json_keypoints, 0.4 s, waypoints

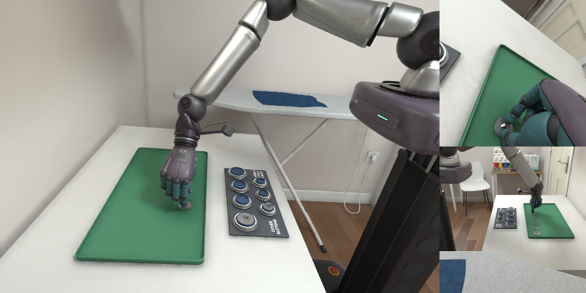R 559 67 25, -1 0 -100, 13 99 0, 2, tips 15 34 124, 16 58 126, 7 44 74, -10 40 66, -21 39 60. Camera 492 576 433, -2 -90 -44, -100 -2 8
{"arm": {"points": [559.9, 66.7, 145.0, 558.0, 55.8, 25.0, 560.7, 77.5, 25.0], "thumb": [15.1, 34.1, 124.2], "index": [16.0, 58.2, 125.5], "middle": [6.5, 43.7, 74.2], "ring": [-9.6, 40.1, 65.8], "little": [-21.1, 39.0, 59.6]}}

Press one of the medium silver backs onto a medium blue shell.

{"arm": {"points": [558.7, 65.7, 142.5, 557.3, 55.6, 22.5, 560.0, 75.4, 22.5], "thumb": [15.2, 40.5, 124.2], "index": [17.3, 50.3, 125.6], "middle": [6.4, 43.2, 73.4], "ring": [-9.7, 40.1, 65.4], "little": [-20.9, 38.9, 59.6]}}
